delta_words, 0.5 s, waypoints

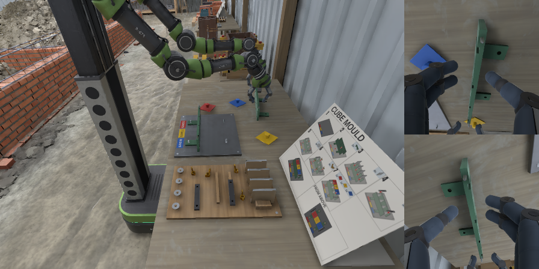R 269 547 1009, 3 98 20, -98 -2 21, 38, tips 0 -28 145, 12 27 146, -12 27 146. L 292 552 1194, -7 97 -21, 99 3 -16, 39, tips 0 28 145, 12 -27 147, -12 -27 147. Base. Camera 1500, -3 60 80, 100 6 0

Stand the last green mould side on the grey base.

R right 1 down 4 away 5 tipaway 1 ccw 3 open 1t500500500i500500500m500501500 L right 8 down 2 near 2 tipaway 1 tipright 1 open 1i500500500m500500500 B500500500
